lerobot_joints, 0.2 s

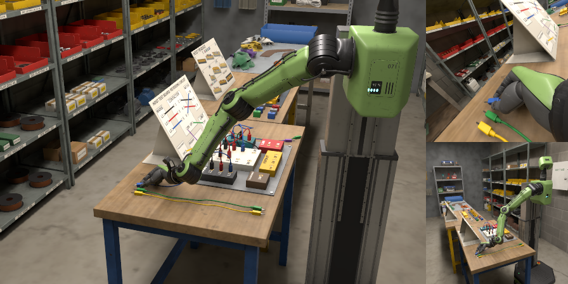R joints -32 50 53 -62 -158, 11 -766 819, 14 -82 -56, -99 -17 0, 1, tips 13 35 124, 16 57 126, 7 44 66, -10 41 58. Torso joints 789. Base. Camera 1561 -300 1676, -91 -12 -40, -14 99 1
{"j1.pos": -32.4, "j2.pos": 50.1, "j3.pos": 52.5, "j4.pos": -62.3, "j5.pos": -158.4, "grip.pos": 1, "thumb_x.pos": 12.9, "thumb_y.pos": 35.1, "thumb_z.pos": 124.2, "index_x.pos": 15.8, "index_y.pos": 57.2, "index_z.pos": 125.7, "middle_x.pos": 6.7, "middle_y.pos": 44.2, "middle_z.pos": 65.8, "ring_x.pos": -10.4, "ring_y.pos": 41.4, "ring_z.pos": 58.3, "t1.pos": 788.8, "forward.pos": 0.0, "left.pos": 0.0, "turn_left.pos": 0.0}

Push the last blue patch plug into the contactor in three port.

{"j1.pos": -34.0, "j2.pos": 50.7, "j3.pos": 54.7, "j4.pos": -63.8, "j5.pos": -156.6, "grip.pos": 0, "thumb_x.pos": 15.9, "thumb_y.pos": 46.5, "thumb_z.pos": 121.1, "index_x.pos": 17.6, "index_y.pos": 45.9, "index_z.pos": 121.7, "middle_x.pos": 6.7, "middle_y.pos": 44.2, "middle_z.pos": 62.8, "ring_x.pos": -10.3, "ring_y.pos": 41.6, "ring_z.pos": 57.1, "t1.pos": 788.9, "forward.pos": 0.2, "left.pos": 0.0, "turn_left.pos": 0.0}
